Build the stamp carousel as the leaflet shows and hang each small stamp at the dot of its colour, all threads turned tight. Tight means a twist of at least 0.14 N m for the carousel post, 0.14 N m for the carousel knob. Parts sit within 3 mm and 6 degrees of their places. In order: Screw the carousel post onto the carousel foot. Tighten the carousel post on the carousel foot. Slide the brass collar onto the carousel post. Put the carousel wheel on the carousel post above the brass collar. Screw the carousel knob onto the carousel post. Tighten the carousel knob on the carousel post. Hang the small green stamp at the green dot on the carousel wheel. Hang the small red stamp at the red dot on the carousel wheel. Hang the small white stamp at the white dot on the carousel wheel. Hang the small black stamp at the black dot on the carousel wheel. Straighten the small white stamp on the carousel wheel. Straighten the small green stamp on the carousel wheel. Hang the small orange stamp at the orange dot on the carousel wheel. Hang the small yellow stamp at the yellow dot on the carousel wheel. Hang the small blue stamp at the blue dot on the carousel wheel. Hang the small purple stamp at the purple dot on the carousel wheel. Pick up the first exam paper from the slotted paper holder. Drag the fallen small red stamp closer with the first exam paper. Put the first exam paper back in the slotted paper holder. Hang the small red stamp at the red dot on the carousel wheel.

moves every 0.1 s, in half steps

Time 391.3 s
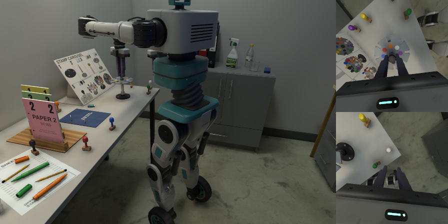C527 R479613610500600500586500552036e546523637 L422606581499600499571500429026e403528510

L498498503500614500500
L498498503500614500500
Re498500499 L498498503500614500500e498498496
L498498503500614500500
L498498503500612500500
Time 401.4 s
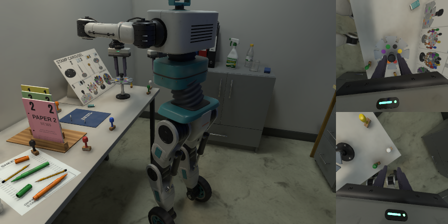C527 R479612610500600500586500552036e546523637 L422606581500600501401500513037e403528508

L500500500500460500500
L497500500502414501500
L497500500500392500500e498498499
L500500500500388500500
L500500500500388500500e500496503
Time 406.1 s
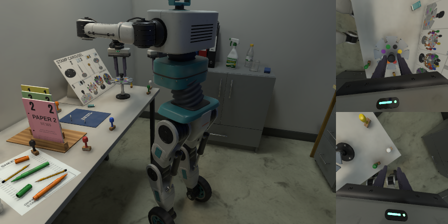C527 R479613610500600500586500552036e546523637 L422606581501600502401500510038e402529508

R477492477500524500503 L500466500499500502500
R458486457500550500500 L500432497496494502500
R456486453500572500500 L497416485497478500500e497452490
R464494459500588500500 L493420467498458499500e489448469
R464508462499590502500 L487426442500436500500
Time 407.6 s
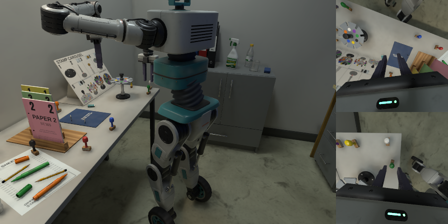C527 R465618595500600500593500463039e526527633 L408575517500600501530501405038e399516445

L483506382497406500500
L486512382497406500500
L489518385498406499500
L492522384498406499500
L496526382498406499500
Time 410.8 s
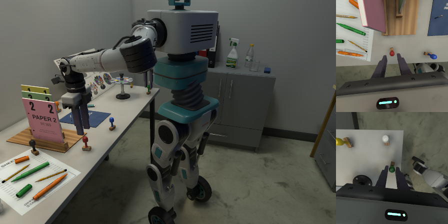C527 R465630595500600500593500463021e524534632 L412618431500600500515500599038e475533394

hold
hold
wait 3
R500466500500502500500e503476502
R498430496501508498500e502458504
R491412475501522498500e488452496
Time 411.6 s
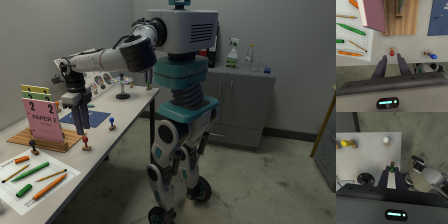C527 R464620594500600500591500458021e525529632 L412618431500600500515500599038e475533394

R485410450500536500500 Le503504500
R471420429500546500500
R459440412498552499500e430466460
R444460400498556499500e411474445
R435482398500556500500
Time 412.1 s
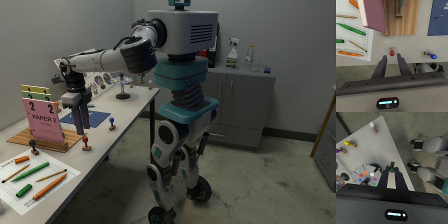C527 R455603575501600500566500425021e510519624 L412618431500600500515500599038e475534394

R426500409500554500500
R419512429499550502500
R416520455498544503500
R418526479500534503500
R426526498500522503500
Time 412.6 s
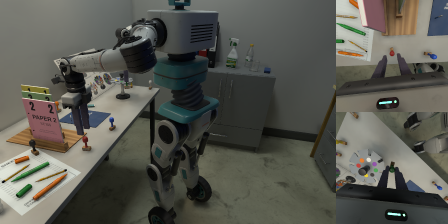C527 R434606558502600500529499404021e490524605 L412618431500600500515500599038e475533394

R437522506500512503500
R464514507500506503500
hold
hold
hold
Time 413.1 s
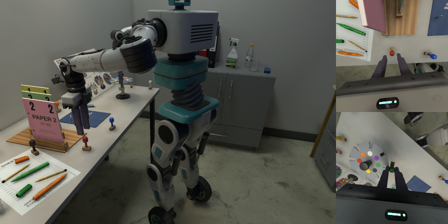C527 R426609558500600500523500403021e486527600 L412618431500600500515500599038e475533394

hold
hold
hold
R497502510 L499514502e488486499
R494504521500498500500 L499532502e478478498
R493504525 L499542502e478486498
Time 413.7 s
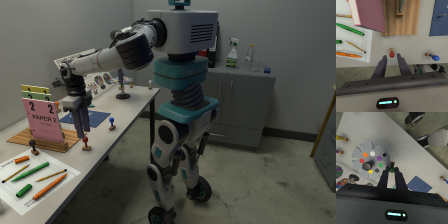C527 R425610561500600500523500403021e487527601 L412622431500600500515500599038e473531394

R496502525500498500500 L499542502
R497502520 L500534500
R498504516 L500522500e488492499
R499504512 L500510500
R499504507
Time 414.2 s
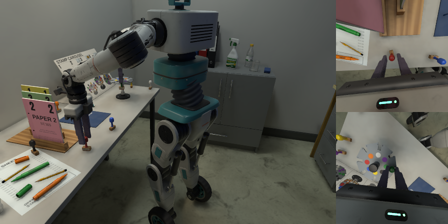C527 R424611566500600500524500403021e488527603 L412629431500600500515500599038e468530394

R500504503
R500504500
hold
hold
R500500500
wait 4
R500500500500500500511 L500500500500500500476
hold
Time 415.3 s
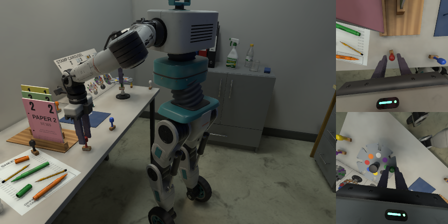C527 R424611566500600500524500403021e488528603 L412629431500600500515500599038e469530394

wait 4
L500500500500500500492
hold
hold
R502468501 L500466500500502500500
R505438504 L498430503500508500500
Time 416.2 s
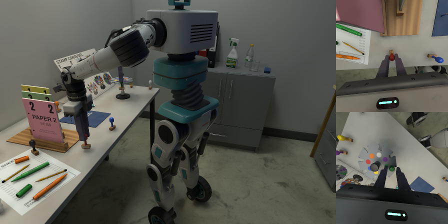C527 R424609566500600500524500403032e488527603 L412627431500600500516500599021e470529393

R523426516 L496416522500518500500
R545432527 L491418544500530500500e489492501
R569448544 L483418570500542500500e460502502
R591468556 L478420592500550500500e428504504
R605494564 L477432607500554500500e396504515
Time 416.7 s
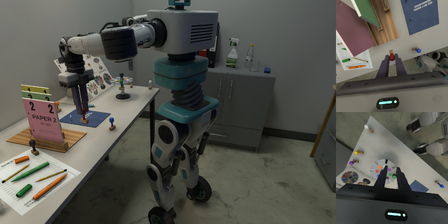C527 R442593577499600500524500403032e501516617 L408602448500600500549500587021e463526394

R608518567 L474444617500556500500e374506528
R608536567 L473460621500556500500e363510542
R608544567 L473472626500554500500
R606546565 L473480626501552498500
R605544564 L474486627503554500500
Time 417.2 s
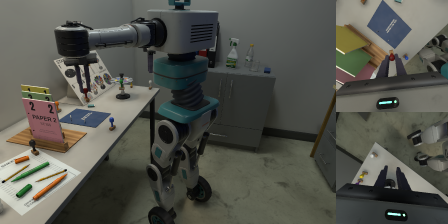C527 R468602593499600500524500403032e530519634 L401594478500600499583500555021e426528408

R603542563e616514524 L473490626502554501500
R598540559 L473492629502554501500
R577532548 L473496629502554501500
R553522534 L474500627502554501500e430498618
R528512517 L473502626502552501500
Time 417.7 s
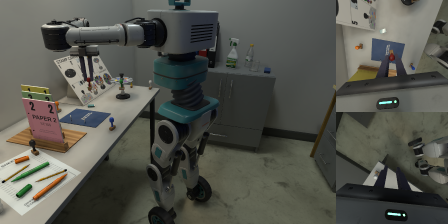C527 R492611608500600500524500403032e557524637 L393592517501600499600499502021e400529439

R509504505 L471502627502552501500
L473504629502554501500
L476504628503554502500
L478506628503554502500e493496622
L481506628503554502500
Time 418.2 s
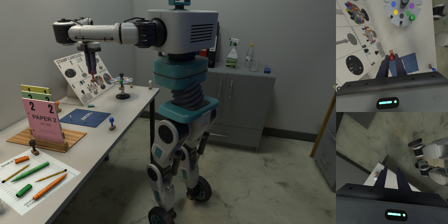C527 R492611608500600500524500403032e558524637 L388593548501600499590499457021e393529474

L486508629503554502500
L493512629502552501500
L503516629502552501500
L515520624503554502500
L537526608503552502500
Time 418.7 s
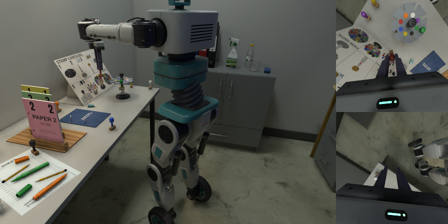C527 R492611608500600500524500403032e558524637 L390597586502600499554499416021e403530510

R500500500 L558530594503550502500
L575534579502550504500e559512571
L583536565502548501500e554512555
L576532542502538501500e532512527
L565528518502526501500
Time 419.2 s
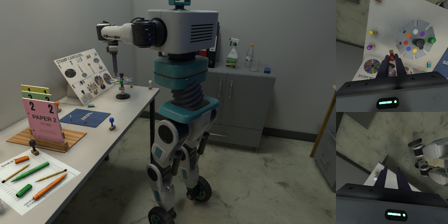C527 R492612608500600500524500403032e558524637 L410606603499600500516500401021e418534528

L559524503501516498500
L554520496500510497500
L534512496
hold
hold
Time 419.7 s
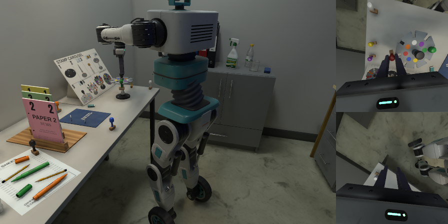C527 R492611608500600500524500403032e558524637 L419609603500600500509500400021e418537528

L498500499
hold
hold
hold
L502500491
L505502481
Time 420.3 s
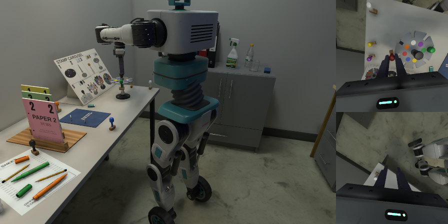C527 R492611608500600500524500403032e558524637 L420609601500600500509500400021e417537527

L504502475500502500500
L503502474
L502504478
L504504482
L503504490
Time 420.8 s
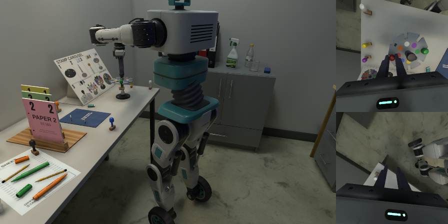C527 R492611608500600500524500403032e558524637 L420610596500600500508500400021e412537521

L501504493
L501504496
L501504498
L500504500
hold
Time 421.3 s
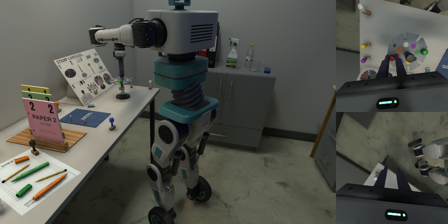C527 R492611608500600500524500403032e558524637 L420611595500600500508500400021e411538520

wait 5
L500500500500500500511
hold
hold
hold
R483496509500500500506 L500480500
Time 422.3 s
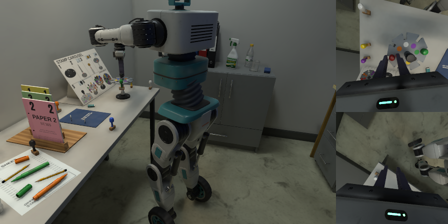C527 R492611608500600500524500403032e558524637 L420611595500600500508500400032e411538520

R452488523 L500448500
R426484536500498503500 L496424492502496501506e488456493
R414484542500496503500 L490416477500492500500e479450476
R415498540500496500500 L481420452498488499500
R427522534 L473428428500484497500
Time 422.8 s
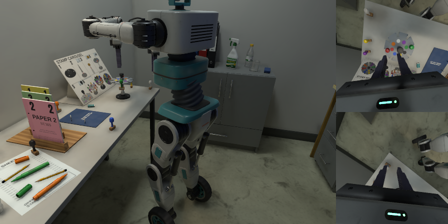C527 R471609618500600499526499404038e544523637 L418591587500600500515500401038e407528515

R449540523502498501500 L463442408501480496500
R475548513 L458458391501478496500
R492540507 L457472383500480497500
R499520502 L457482380498480496500e469492381
L456488381498478496500
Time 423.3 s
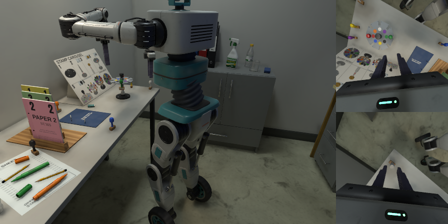C527 R466618621500600500527500404038e536528636 L406581557503600502534501406038e394525485

L457492380498478496500
L455492379498480496500
L455494379498480496500
L457494380500478497500
L457494380500478497500
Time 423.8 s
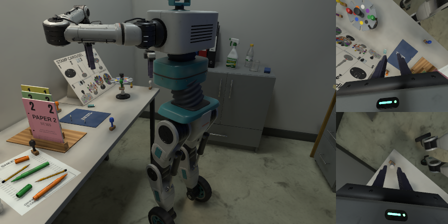C527 R466618621500600500527500404038e537528636 L395579528505600504551501414038e396526452

L457494380501480496500
L459496381501480496500
L459494381500480497500
L460494380500480497500
L460494380501478498500
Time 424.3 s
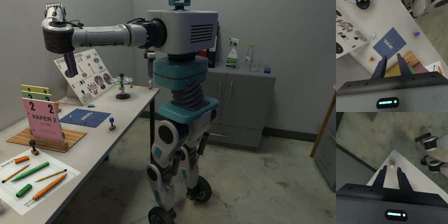C527 R466618621500600500527500404038e537528636 L383577492507599507568500427038e409527424

L460494380501478498500
L460496380501480498500
L461498381500480500500
L461498381498480499500
L463500379500478497500
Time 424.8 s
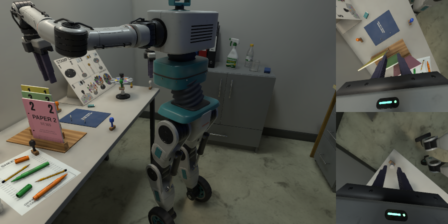C527 R466618621500600500527500404038e537528636 L372576459507599510581500442038e425527409

L463508379501478498500e533510475
Re497492500 L463514379503480500500e526514480
L465526389500480500500e520508488
L472544402500480500500
L478568424500482500500
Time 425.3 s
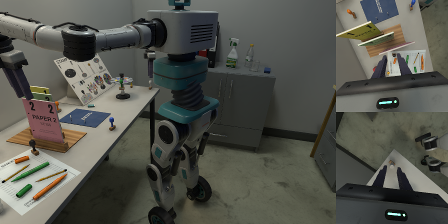C527 R466618621500600500527500404038e536527636 L363584429506599514591500459038e432528404

R500500500 L484592446500482500500
L489610469500482500500
L495618486502482501500
L498608496502486501500
L500586500500492500500
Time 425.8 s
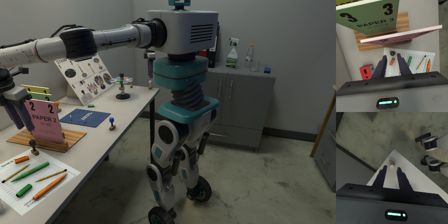C527 R466618620500600500527500404038e536527636 L362611423505599516596500472038e431529404

L499554502
L500524500
hold
hold
L500498500
hold
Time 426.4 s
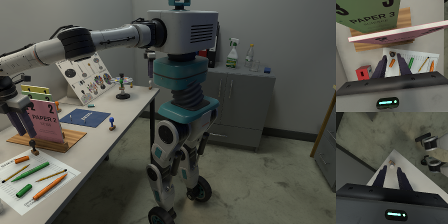C527 R466618621500600500527500404038e536527636 L362618423505599516596500473038e430529405

hold
hold
R498516499
R498532499
R498540499
R497542500
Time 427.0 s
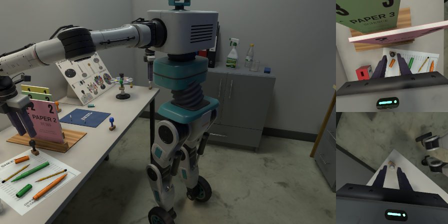C527 R466625620500600500527500404038e535530635 L362618423505599516596500473038e430529405

R500536500
R500524500500500500476
R500512500
hold
hold
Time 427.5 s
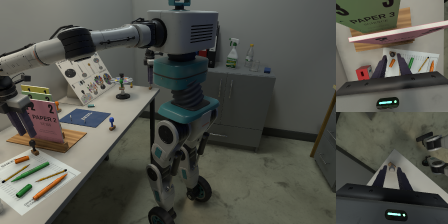C527 R466630620500600500527500404032e534533635 L362618423505599516596500473038e430529405

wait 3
R500498500500500500492
hold
R500500500
hold
R500496500 L498496496
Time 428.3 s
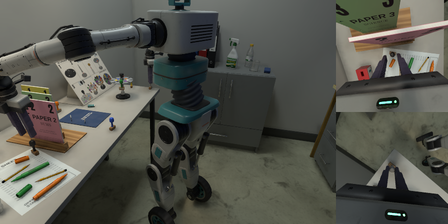C527 R466629620500600500527500404021e534533635 L362618423505599516596500473038e430529405

R500470500500498500500 L489480476502502501500
R500438497500496500500 L477464452504506501500
R492420484498490499500 L473452438506514499500
R482416468498482499500 L471446439504520498500
R469424448500478500500e467458490 L479438456504522498500
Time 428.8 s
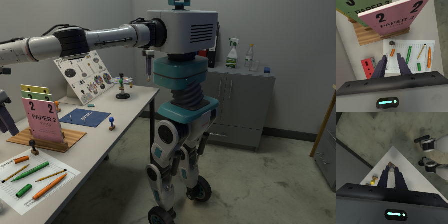C527 R463611616499600500537500407021e534526635 L355606409507598520593501462038e425529409

R461438434500474500500 L490432477504522498500
R455462419500472497500 L505436504504520498500
R448484411498472499500 L515448527502518497500
R445508408500474500500 L521470544504518495500
R447524412499476502500 L525496555504518495500
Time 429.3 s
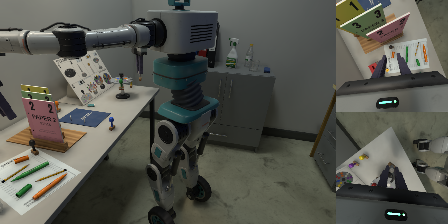C527 R450606593501600500559499419021e516522628 L358593415514597522584500446038e423529410

R457526428499484502500 L526524554505520497500
R471520449 L524548547505520497500
R485510473500498503500 L517576531505522497500
L508594516505522497500
L502586507504514498500
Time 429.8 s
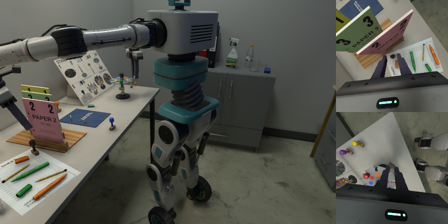C527 R444609583500600500563500422021e507525622 L363611424521595522572500431038e422529410

L499564502
R500500500 L500534497500500500500
hold
L500500500
hold
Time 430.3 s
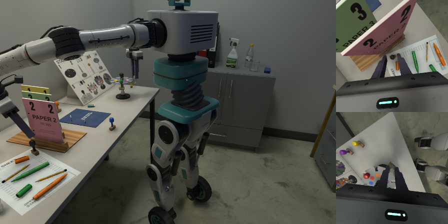C527 R444609583500600500563500422021e507525622 L363618424522595523571500430038e419530413

L500500500
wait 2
R491500498 L500516500
R482502496 L500532500
R477502494 L500540500
R475502496500498500500 L500542500
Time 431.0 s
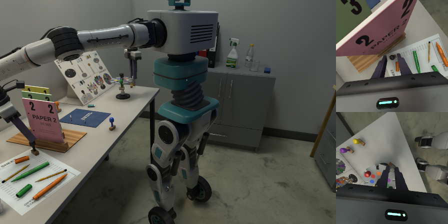C527 R441610583500600500563500422021e504525620 L363623424522595523571500430038e417531415

R478502498 L500534500
R483504499 L499524502
R488504499 L498512499
R494504498 L500504500
R497504500
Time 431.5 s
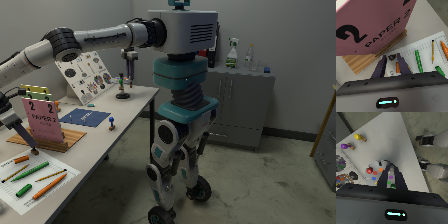C527 R437611582500600500564500423021e501527618 L363629424522595523572501430038e415532417

hold
R500502500
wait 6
R500500500500500500511 L500500500500500500476
hold
hold
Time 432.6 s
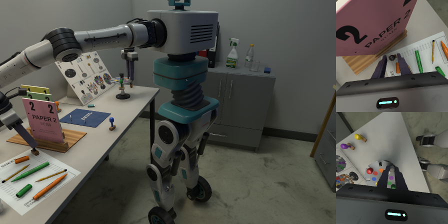C527 R437611582500600500564500423021e501527618 L363629424521595523572500430038e415532417

hold
hold
hold
hold
L500500500500500500492
